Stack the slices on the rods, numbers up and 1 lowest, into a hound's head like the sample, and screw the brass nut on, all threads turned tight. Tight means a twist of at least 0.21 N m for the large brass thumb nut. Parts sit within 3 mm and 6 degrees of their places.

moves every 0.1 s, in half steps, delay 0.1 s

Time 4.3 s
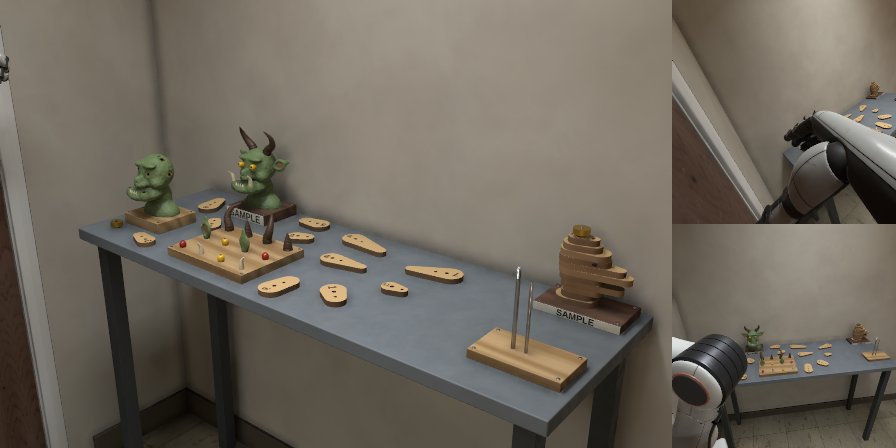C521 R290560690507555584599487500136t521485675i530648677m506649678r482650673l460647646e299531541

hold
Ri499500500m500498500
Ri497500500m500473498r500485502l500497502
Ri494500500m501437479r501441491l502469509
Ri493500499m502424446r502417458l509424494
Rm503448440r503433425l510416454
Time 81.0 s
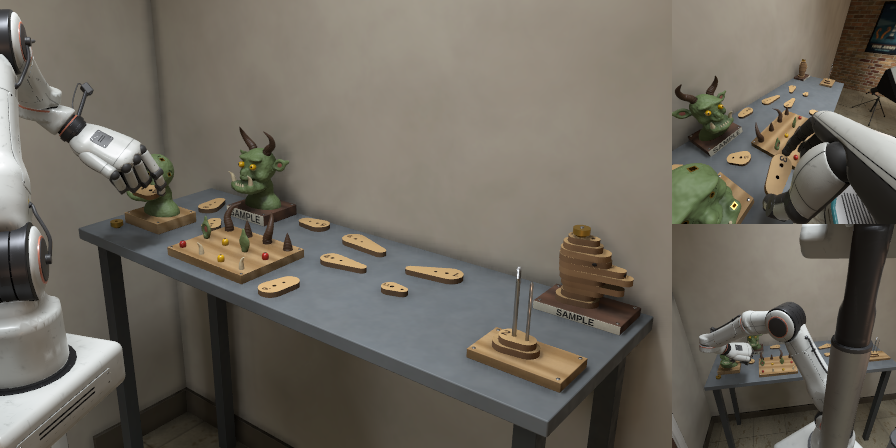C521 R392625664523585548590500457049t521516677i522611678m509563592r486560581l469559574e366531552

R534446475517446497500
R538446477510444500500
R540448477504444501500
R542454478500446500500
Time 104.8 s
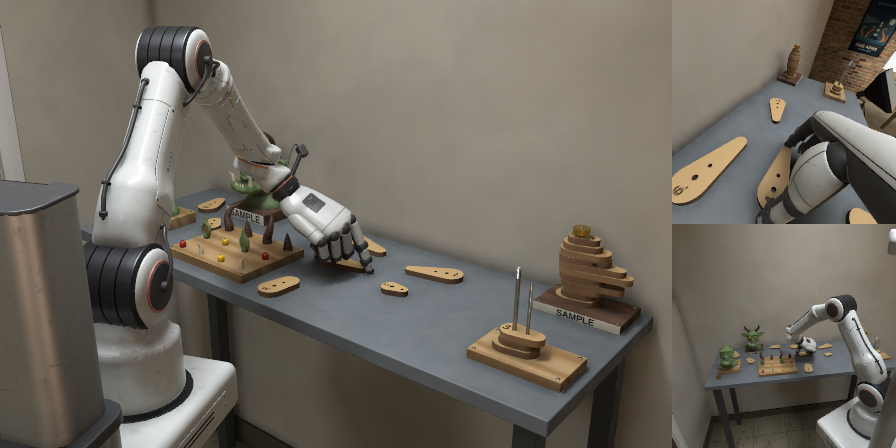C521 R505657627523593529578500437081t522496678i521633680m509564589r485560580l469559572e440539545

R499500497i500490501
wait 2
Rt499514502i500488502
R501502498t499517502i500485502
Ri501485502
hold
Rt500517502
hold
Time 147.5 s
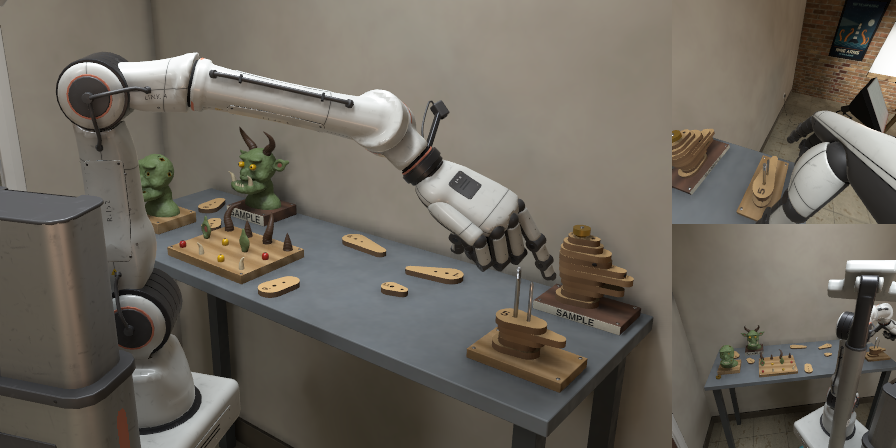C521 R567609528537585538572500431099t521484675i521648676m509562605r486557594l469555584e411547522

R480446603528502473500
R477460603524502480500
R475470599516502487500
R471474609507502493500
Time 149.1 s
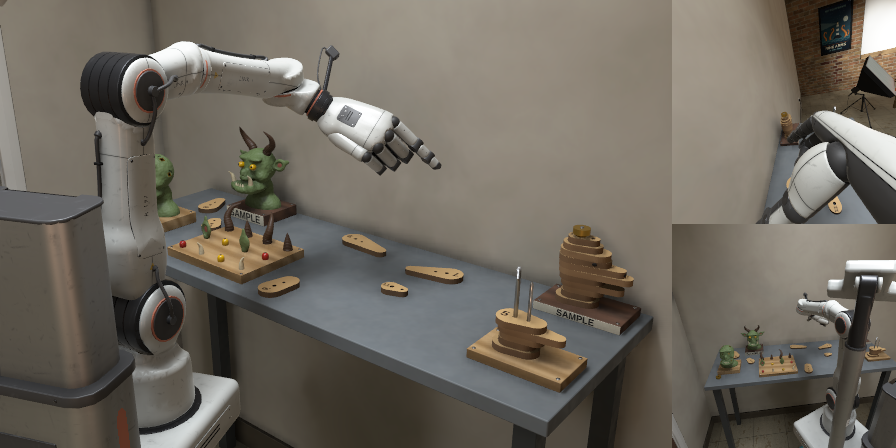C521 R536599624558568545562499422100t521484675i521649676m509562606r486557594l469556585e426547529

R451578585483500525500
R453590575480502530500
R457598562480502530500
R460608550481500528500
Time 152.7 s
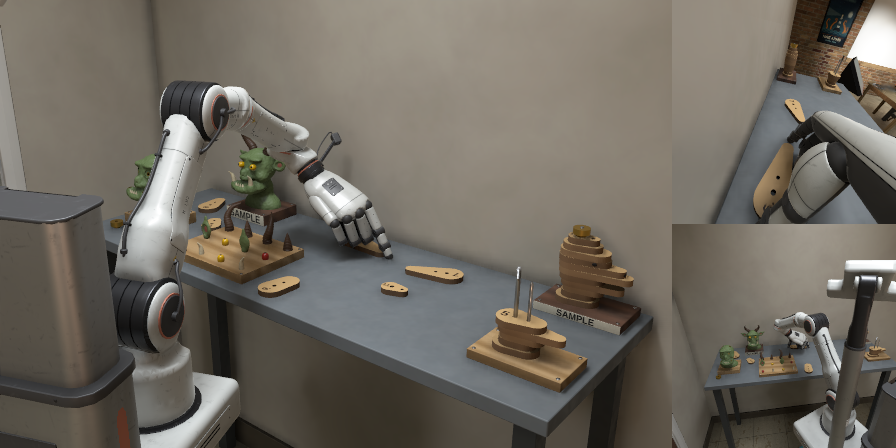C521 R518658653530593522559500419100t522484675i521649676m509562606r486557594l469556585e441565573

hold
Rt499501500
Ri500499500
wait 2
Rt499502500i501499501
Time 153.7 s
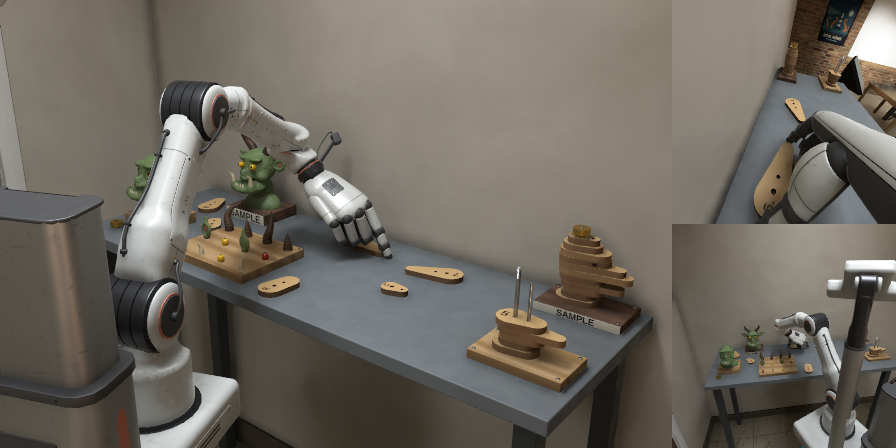C521 R518658654530593523559501419095t522486675i522644677m509562606r486557594l469556585e441565572

Rt499507502i499496501
Rt499511503i500492503m500500497r500500498l501500498
Rt500515503i501486504m500499495r500500496l501501496
Rt500516503i501485503r500500496
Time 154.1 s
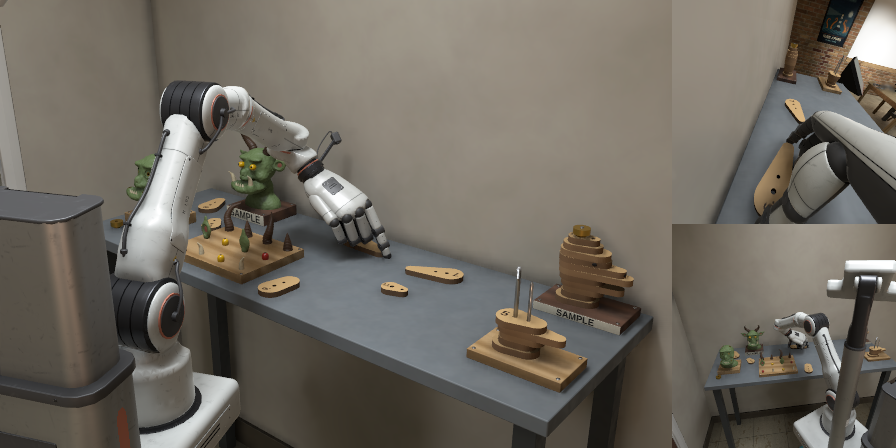C521 R518658654530593522559500419093t522488676i521643678m509561603r486557592l470556582e441565573

Rm500500495r500500496l501501496
Rt499516503m500500495r500500496l501501497
R499500497m500500496r500501496l501501497
R499494497m500500496r500501496l500501497
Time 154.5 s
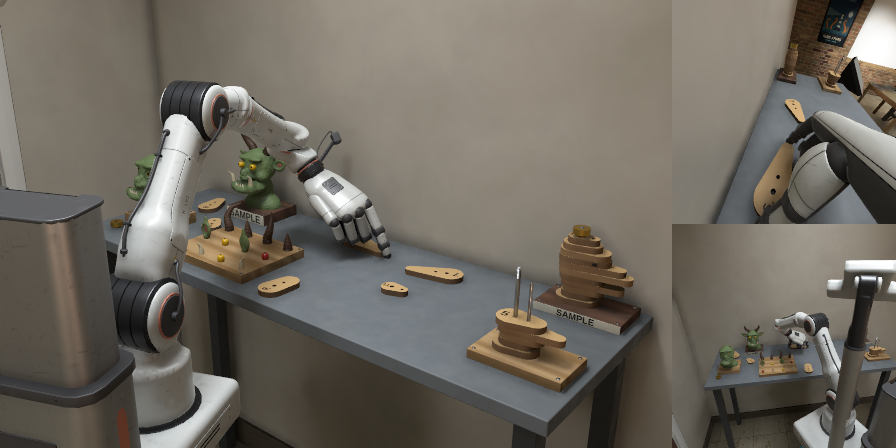C521 R518658654530593522559500419093t522488676i522642678m509561596r486557586l470557578e441565573

R499486497m500500496r500501496l500501497
R499480497m500500496r500501496l500501497
R501478498m500501497r500501496l500501497
R501474498
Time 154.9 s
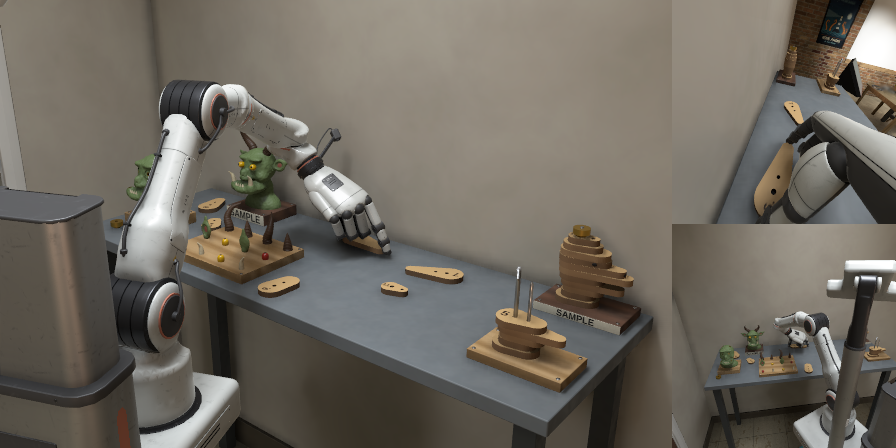C521 R518655653531593522559500419092t521488676i522642678m509561592r486559581l469559574e441564572

R501470498t501516503m500502498r499502498l500501498
R504464498501500498500
R507460497502500497500
R512454494505498493500
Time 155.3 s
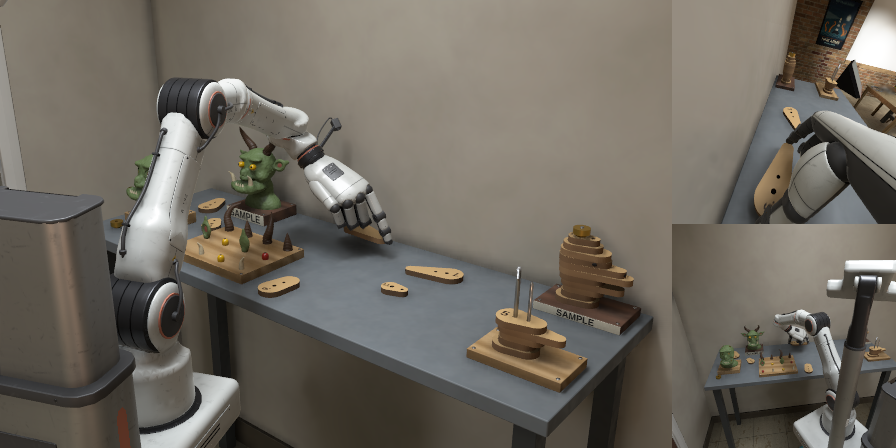C521 R519648653532592522559499419093t521489676i522643678m509563590r486560580l469560572e440563570

R518448491508498488500
R527444482511498484500
R539440469518498478500
R549442444522498472500
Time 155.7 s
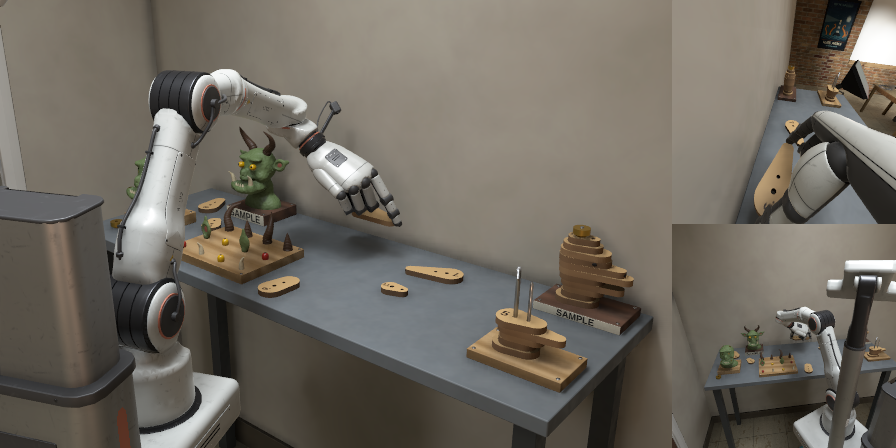C521 R525637651540587529560499420093t521489676i522643678m509563590r486560580l469560572e439559565

R553448420526498467500
R554458401527496465500
R550468389523496470500
R549474380518496478500
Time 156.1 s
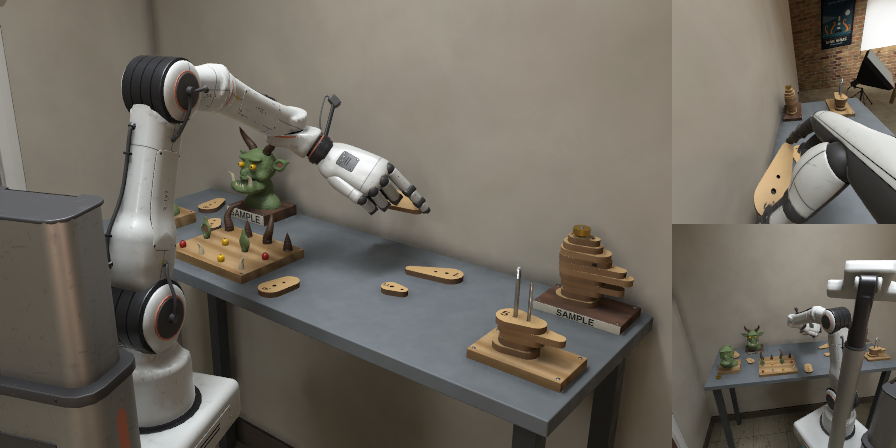C521 R537626634557568545562500422093t521489676i522643678m509563590r486560580l469560572e434550546

R547478379511496488500
R547480377503498495500
R545482378499498497500
R543484379498496499500
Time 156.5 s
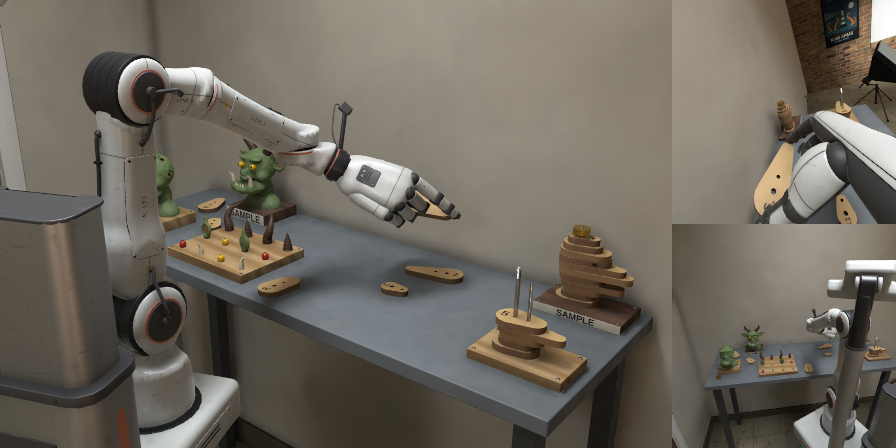C521 R549620605560560553566500425093t521489676i522643678m509563590r486560580l469560572e423546523

R542484376499496502500
R540484372500498500500
R538486375498498499500
R536488374498498499500
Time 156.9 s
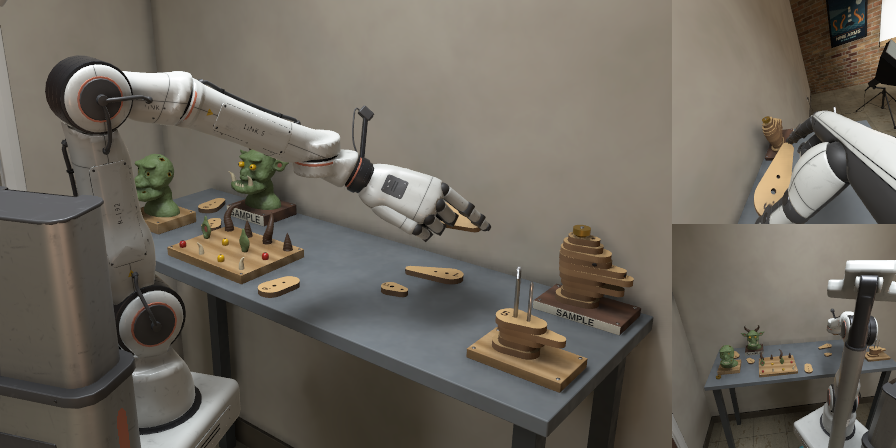C521 R558617579558560556570500428093t521489676i522643678m509563590r486560580l469560572e412547516

R533488382497498501500
R526488406496500502500
R521490427495502504500
R514490449494502505500
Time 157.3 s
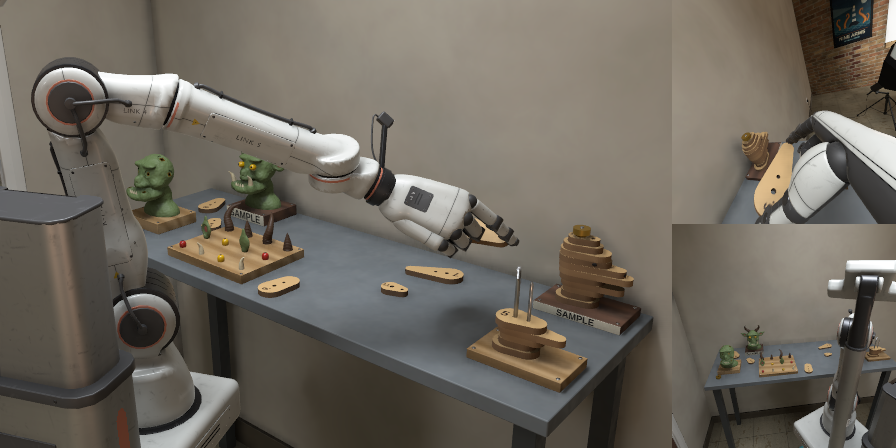C521 R563615559555561557571500430093t521489676i522643678m509563590r486560580l469560572e408548518

R510490458491500506500
R510490461490500508500
R511490459489500509500
R511490452486500513500
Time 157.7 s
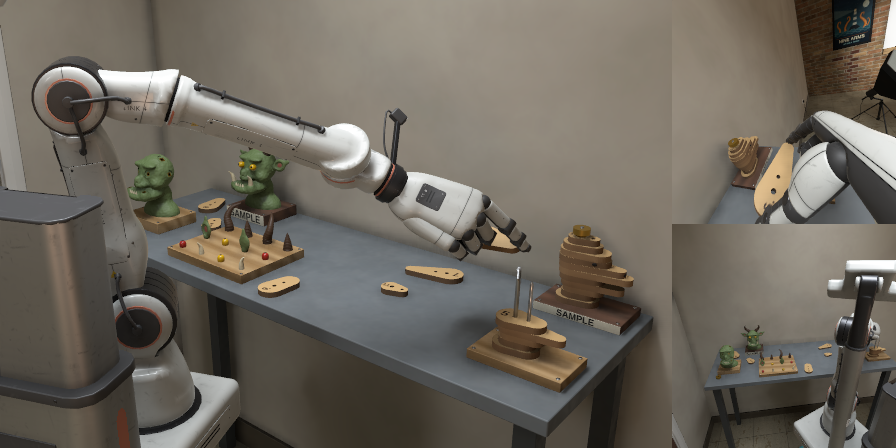C521 R566614549551568552572500430093t521489676i522643678m509563590r486560580l469560572e408548520

R514490441483500515500
R517486427479498520500
R518482410473496525500
R516482397469496527500
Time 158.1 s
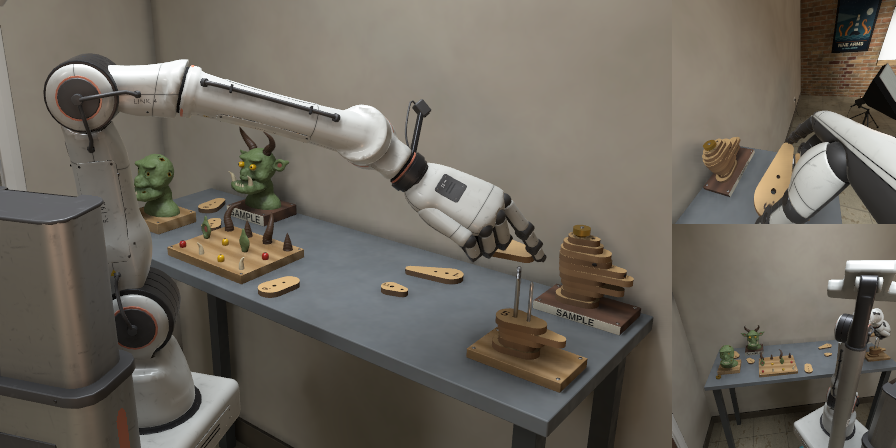C521 R569612532539582542573500432093t521489676i522643678m509563590r486560580l469560572e414547522

R513484397471498524500
R509488414479498517500
R507492437485500511500
R510498458t501514502i500485503m500501499r500501499
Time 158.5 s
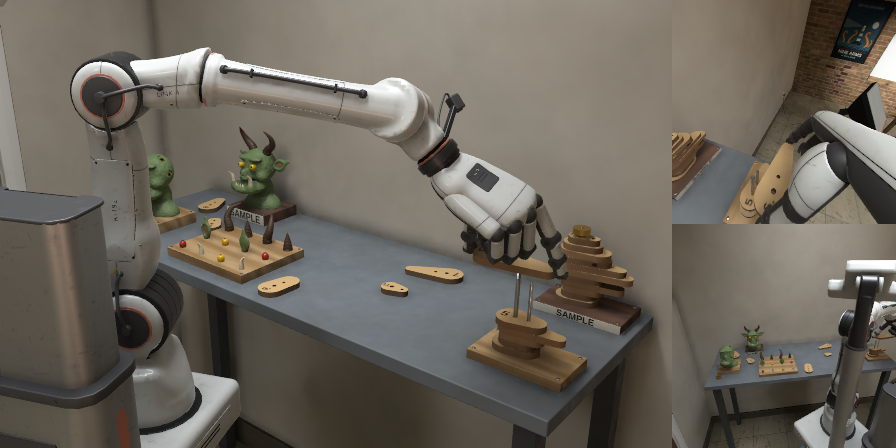C521 R570610514527592530574500433093t521489676i522643678m509563590r486560580l469560572e422546522

R511502474496500502500
hold
R501498498498500499500
hold
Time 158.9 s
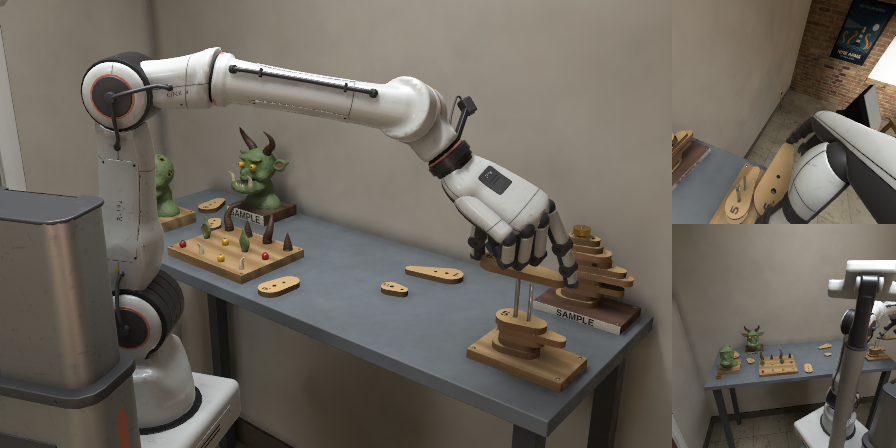C521 R572610509525593528574500433094t522488675i521643678m509564589r486561579l469560572e426547522

hold
R512500518
R525502537
R535506548498498499500
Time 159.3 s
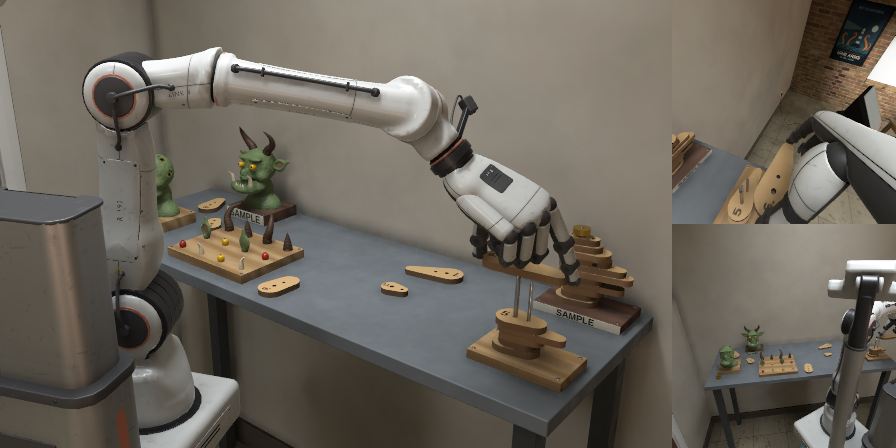C521 R574610512525593528574500433094t522488675i521643678m509564589r486561579l469560572e426547522

R539508549
R531510539
R519512525
R507510515
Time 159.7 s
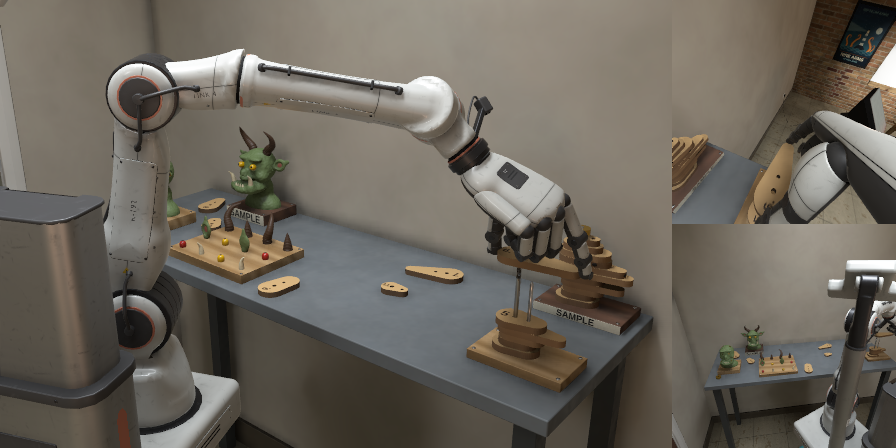C521 R582613521525593527575499434094t522488675i521643678m509564589r486561579l469560572e435547522

R501508506
R499506502
R498506499
R498504499
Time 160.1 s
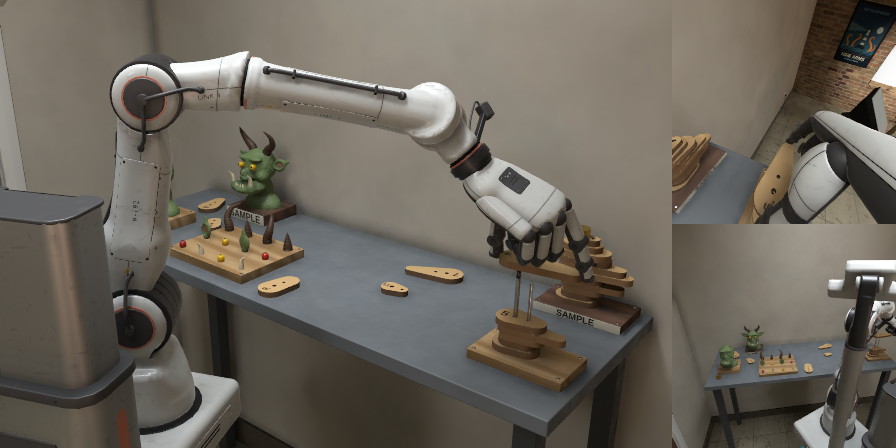C521 R582615522525593527575499434094t522488675i521643678m509564589r486561579l469560572e435547522

R497504501
hold
hold
hold
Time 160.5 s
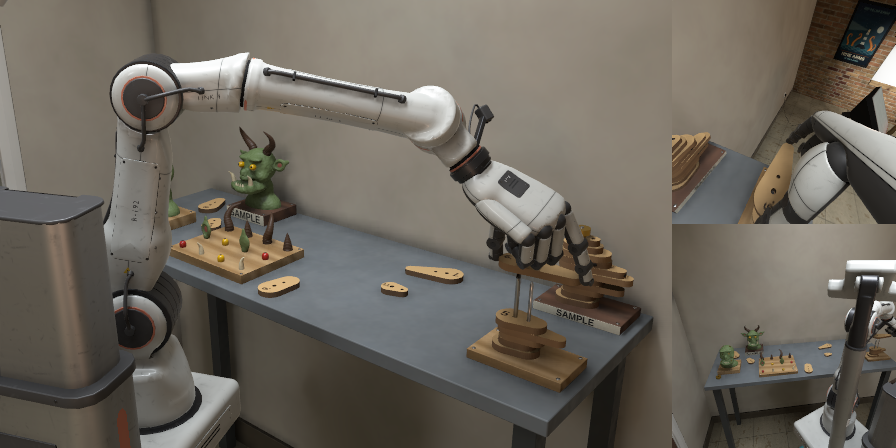C521 R582616522525593527575499434094t522488675i521643678m509564589r486561579l469560572e435547522

R500506500502498501500
R500516500t500514503
R500524500
R499528502
R497536501
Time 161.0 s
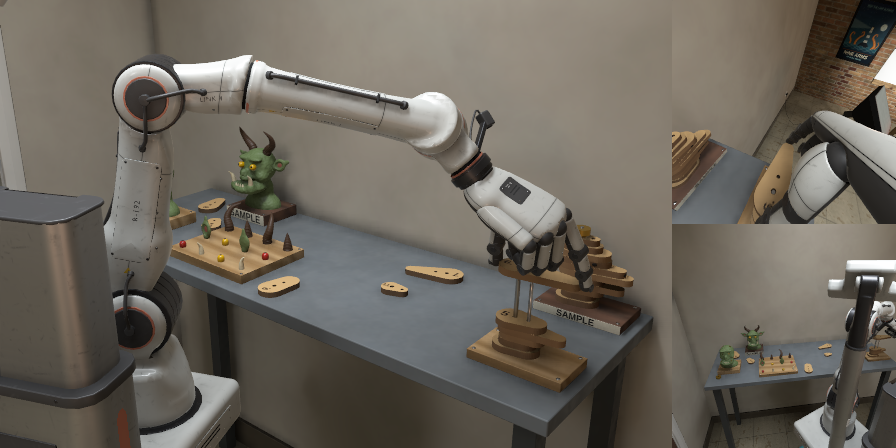C521 R582619522525593528575500434094t522488676i521642678m509564589r486561579l469560572e436548522

R497542501
R497548501
R497552501
R497544501
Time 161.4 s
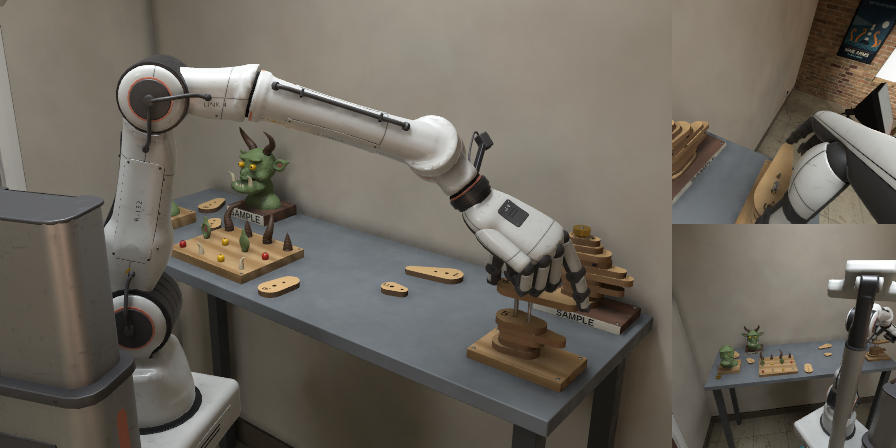C521 R582630522524593528575500434094t521488676i521642678m509564589r486561579l469560572e438548522

R500534500
R497522501
R497514501
hold
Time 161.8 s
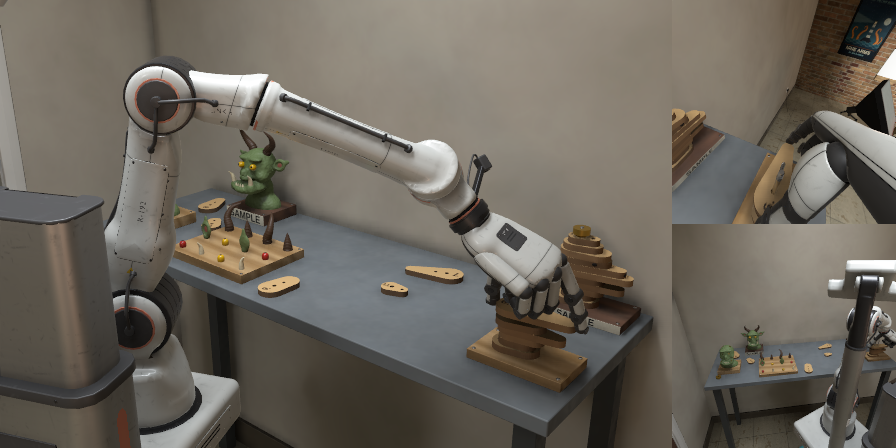C521 R582637522525593528575500434094t521488676i521642678m509564589r486561579l469560572e440548522

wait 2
Rt499507502i500493502
R500496500t500499500i500499500
Ri500501500
R496496499t500499500i500502500
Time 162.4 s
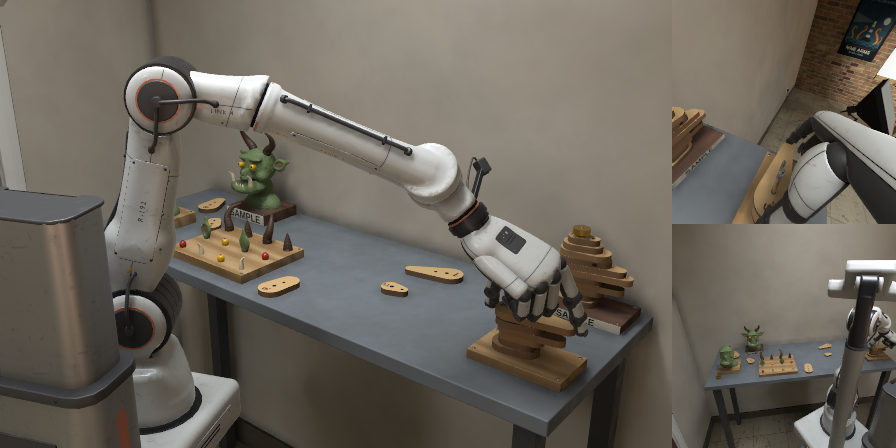C521 R583637522525593528575500434096t521486675i521643677m509564589r486561579l469560572e440548522

R488490492t500499500i500502500
R480482479t500498500i500502500
R471478468t500497499i500504499m500498507r500498506l501498505
R462470464m500497510r500498505l500498504
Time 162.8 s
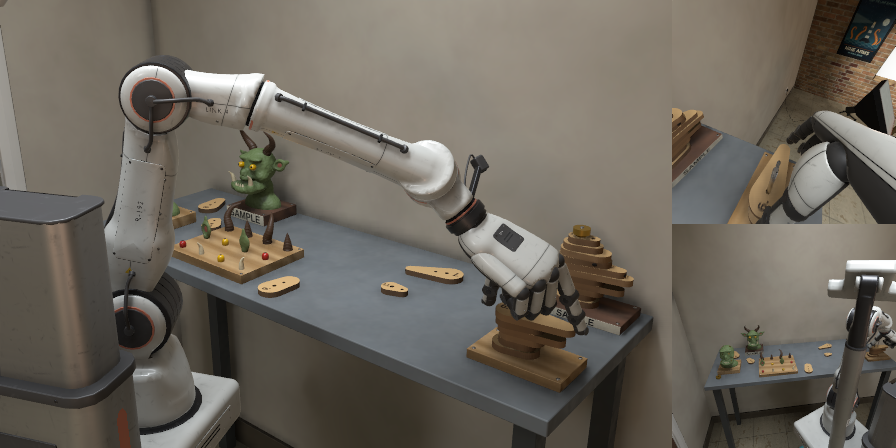C521 R580635519525593528575500434099t521484675i521646677m509564589r486561579l469560572e436548522

R460448467505498496500t501500500m500498511r500498509l501497508
R463424479511498491500m500500508r500499505l500499505
R477410508523496482500i500499500m500501506l500501504
R493410541530494474500r500500503l500500502
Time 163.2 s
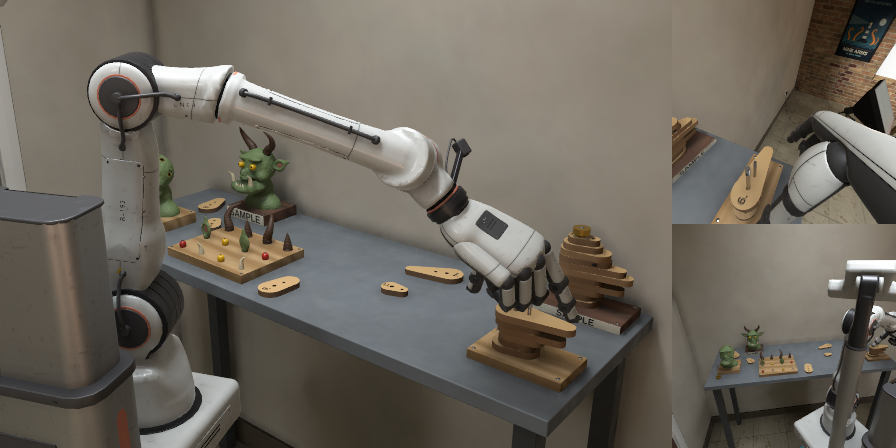C521 R572622513530589534576500435101t522483675i521649676m509562602r486558589l469557580e423546522

R502420560533494474500t500501500m500500502l501500502
R502434567531494476500r500500503
R501446576531494476500r500500503l501499502
R500450588530494477500
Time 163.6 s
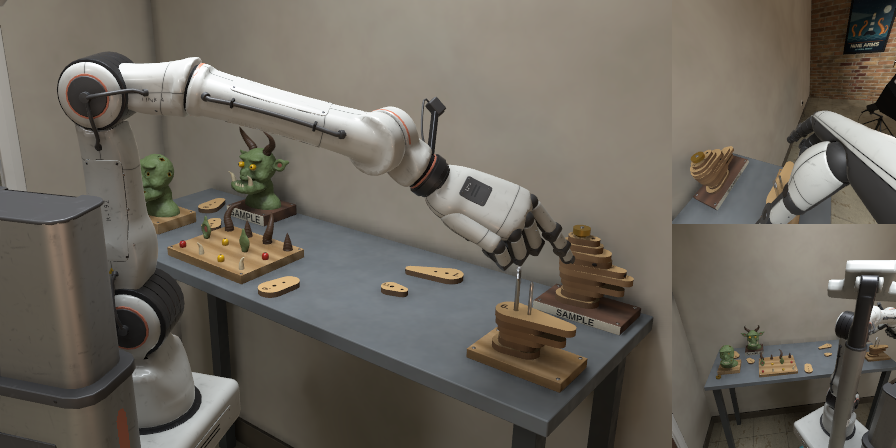C521 R573606525542574553579499438100t522484675i521648676m509562605r486558591l469557582e416547523

R495454606522492486500r500499502
R489458621512490494500l500499501
R484468628505490496500
R480480627503490499500
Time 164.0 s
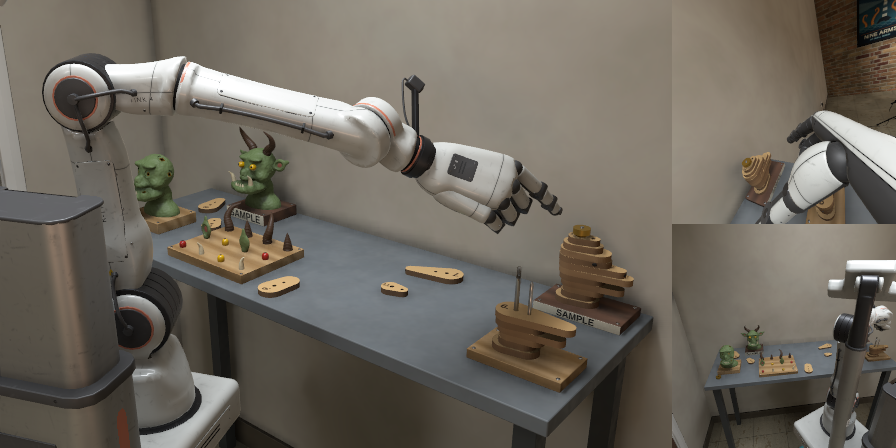C521 R572595551546560566582499443099t522485675i521648676m509562605r486557594l470555585e411547521

R476492629502488501500
R471504626500488500500
R469520615501490498500
R467530604503490499500
